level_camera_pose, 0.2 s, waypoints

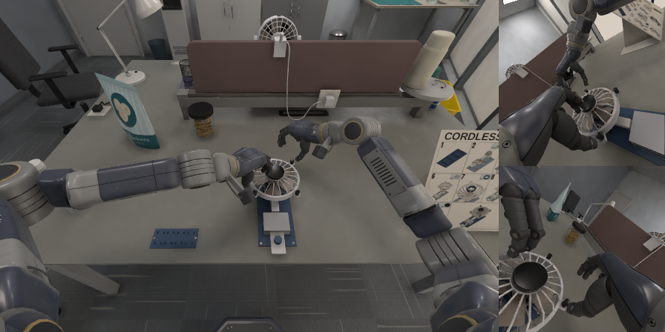R 129 484 508, -21 95 21, -67 -30 68, 55, tips 16 4 125, 24 75 125, 7 74 125, -10 40 66, -21 39 59. L 27 481 384, 21 96 21, -67 30 -68, 57, tips 16 -2 125, 24 -74 125, 6 -75 125, -10 -40 66, -22 -39 60. Base. Head 0 48. Camera 616, 0 75 67, 100 0 0
R532621377479595521433470568055t500500500i500500500m500500500r500500500l500500500 L507620346521596521433530432057t500500500i500500500m500500500r500500500l500500500 B500500500 E500500

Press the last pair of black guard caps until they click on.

R537615372480596520434472570044t499513500r500500499 L499614343520596520434528430044t499485499i501500500 E499500
